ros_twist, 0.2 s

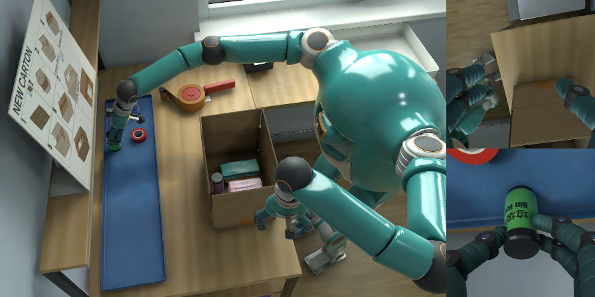R 748 -419 76, 40 -15 -91, 33 94 -1, 22, tips 0 -20 145, 12 20 146, -12 20 146. L 449 208 274, 1 1 -100, 88 -47 0, 72, tips 0 46 146, 12 -44 146, -12 -44 147. Base. Camera 726 508 1144, -23 -54 -81, -91 42 -2

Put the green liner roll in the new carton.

right_twist: {linear: {x: -0.005, y: 0.005, z: 0.019}, angular: {x: 0.00, y: 0.00, z: 0.00}}
right_gripper: {position: 0.021}
right_thumb: {thumb_x: 0.000, thumb_y: -0.010, thumb_z: 0.009}
right_index: {index_x: 0.000, index_y: 0.000, index_z: 0.000}
right_middle: {middle_x: 0.000, middle_y: 0.000, middle_z: 0.000}
left_twist: {linear: {x: 0.000, y: 0.000, z: 0.000}, angular: {x: 0.00, y: 0.00, z: 0.00}}
left_gripper: {position: 0.073}
left_thumb: {thumb_x: 0.000, thumb_y: 0.000, thumb_z: 0.000}
left_index: {index_x: 0.000, index_y: 0.000, index_z: 0.000}
left_middle: {middle_x: 0.000, middle_y: 0.000, middle_z: 0.000}
cmd_vel: {linear: {x: 0.000, y: 0.000}, angular: {z: 0.00}}
